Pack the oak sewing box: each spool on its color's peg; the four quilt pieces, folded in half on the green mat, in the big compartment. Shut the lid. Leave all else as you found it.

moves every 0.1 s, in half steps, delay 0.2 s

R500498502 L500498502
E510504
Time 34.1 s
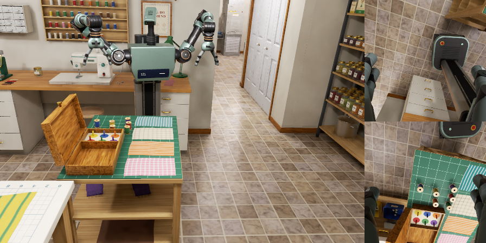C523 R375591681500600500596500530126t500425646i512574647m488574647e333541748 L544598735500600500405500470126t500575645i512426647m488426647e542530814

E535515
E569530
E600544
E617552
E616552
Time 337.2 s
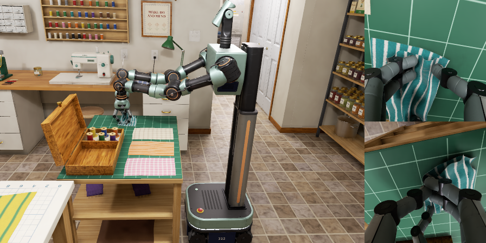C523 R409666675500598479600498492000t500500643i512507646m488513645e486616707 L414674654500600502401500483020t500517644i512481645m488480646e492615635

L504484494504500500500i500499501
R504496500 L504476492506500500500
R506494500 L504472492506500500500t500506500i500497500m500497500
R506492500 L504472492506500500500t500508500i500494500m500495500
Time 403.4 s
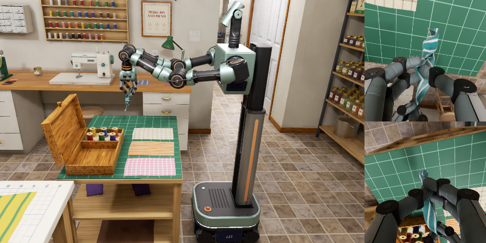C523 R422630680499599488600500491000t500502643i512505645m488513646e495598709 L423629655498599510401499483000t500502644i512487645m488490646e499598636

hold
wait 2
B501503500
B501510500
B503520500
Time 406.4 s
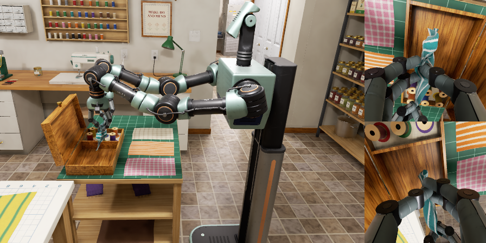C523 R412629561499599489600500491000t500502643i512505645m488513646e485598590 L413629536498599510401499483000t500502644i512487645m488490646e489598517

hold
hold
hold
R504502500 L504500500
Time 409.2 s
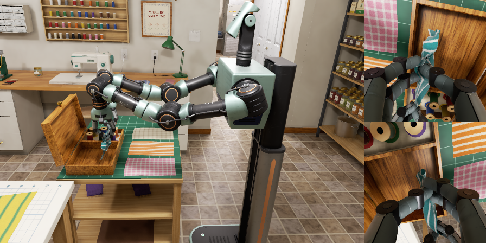C523 R415641562504599488599495491000t500502643i512505645m488513646e487606590 L417642537502599511401504483000t500502644i512487645m488490646e491607518

R506508500500498498500 L508510498500500498500
R506508500 L508508500
R506508500 L506510500
R508510500 L506510500
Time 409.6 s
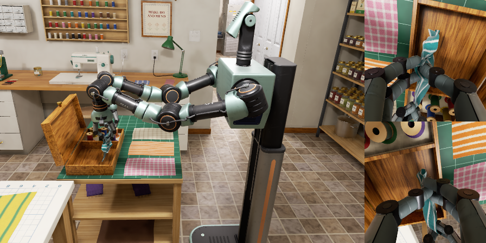C523 R416644562505599488599494492000t500502643i512505645m488513646e488608590 L418644537504599511402505483000t500502644i512487645m488490646e492608517

R508508500500500498500 L506508498
R506506502 L506506500500500498500
R504504502 L504506500
R502506500500500502500 L502506500500500502500
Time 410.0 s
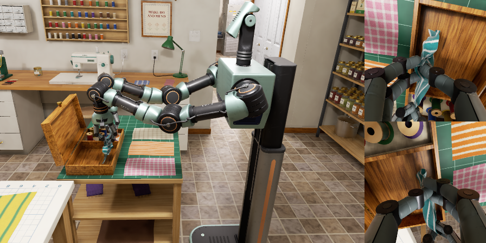C523 R417646562506599488599493492000t500502643i512505645m488513646e488609590 L418646537504599511402506483000t500502644i512487645m488490646e492609518

R500506500 L500506498
R498506500500500504500 L500506500
R498506500 L498506500500500504500
R498508500500500502500 L498508500
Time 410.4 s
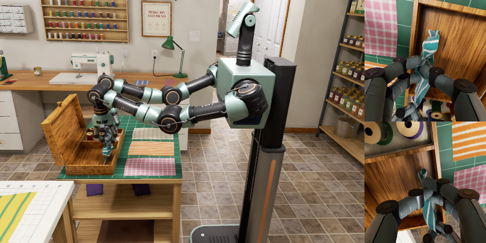C523 R417648562505599488599494492000t500502643i512505645m488513646e488610590 L418648537504599511402506483000t500502644i512487645m488490646e492610518

R498506500500500504500 L498508500500500504500
R496508502 L496506498
R498508500500500504500 L498508500500500504500
R498506502 L498508500
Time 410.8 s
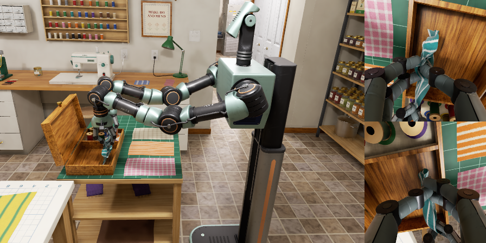C523 R415649562503599488600496492000t500502643i512505645m488513646e489610590 L417650537502599510401504483000t500502644i512487645m488490646e493610518

R498508500500500504500 L498508500500500504500
R496508500 L496506498
R498508500500500504500 L496508498500500504500
R496506500 L496508500
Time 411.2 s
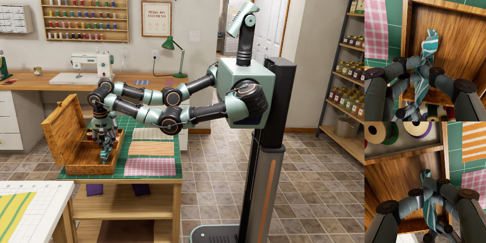C523 R414651562501599488600498492000t500502643i512505645m488513646e489611590 L416652537500599510401501483000t500502644i512487645m488490646e493611517

R498508500500500504500 L498508500500500504500
R498506500 L498506500
R498508500500500504500 L498508500500500504500
R496506500500500504500 L496506500500500504500
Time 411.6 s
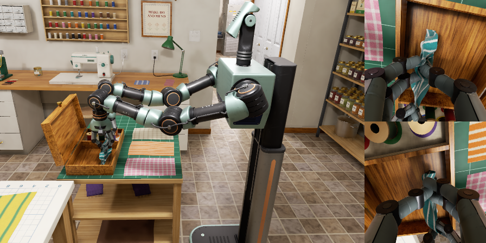C523 R412653562499599488600500492000t500502643i512505645m488513646e489612590 L414654537497599510401499483000t500502644i512487645m488490646e493611517

R496506502500500504500 L496506500500500504500
R494504502500500504500 L496504498500500504500
R496506500500500506500 L496506498500500506500
R496506500 L496506500
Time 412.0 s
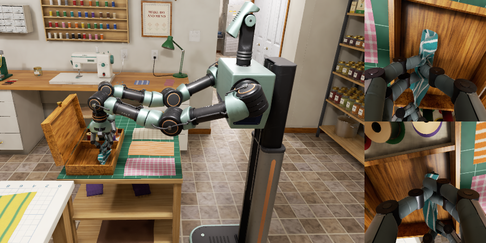C523 R411655562496599488600503492000t500502643i512505645m488513646e489612591 L412656537495599510401497483000t500502644i512487645m488490646e493612517

R496506500500500504500 L496506500500500504500
R494504502500500506500 L496506500500500504500
R496508500 L496506500500500506500
R496506500500500504500 L496506500500500506500
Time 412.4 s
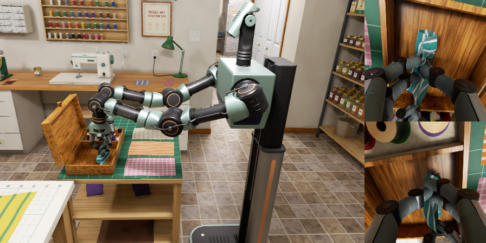C523 R409657562493599488599506492000t500502643i512505645m488513646e489613591 L411658537492599510402494483000t500502644i512487645m488490646e493613517

R496506500500500506500 L496506500500500506500
R496506500500500506500 L494506500
R496506500500500504500 L494504500500500504500
R494504500500500504500 L494504498502500506500
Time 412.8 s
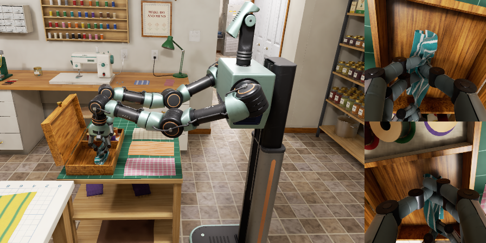C523 R407659562489599487599510492000t500502643i512505645m488513646e490614591 L409660537488599510402490483000t500502644i512487645m488490646e494614517

R494504500500500506500 L496506498
R496504500 L496504500500500504500
R496506500500500504500 L494502500500500506500
R494504502500500506500 L496506500500500506500
